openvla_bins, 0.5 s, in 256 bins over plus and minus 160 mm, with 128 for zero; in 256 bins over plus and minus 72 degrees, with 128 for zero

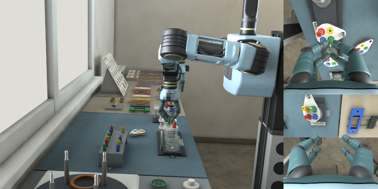R 196 -37 1753, -3 98 22, 2 -22 98, 55, tips 18 -35 131, 19 35 131, -19 36 131, -19 -35 131. L 121 103 1420, -1 98 21, -99 -4 16, 7, tips 19 11 131, 19 -12 131, -19 -7 129, -19 6 129. Base. Camera 1313, 3 -98 -22

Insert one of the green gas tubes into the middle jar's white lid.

128 128 128 128 128 128 125 128 128 128 128 128 128 128 128 128 128 128 128 127 130 128 128 128 128 37 128 136 130 128 115 131 128 123 129 128 134 129 128 128 128
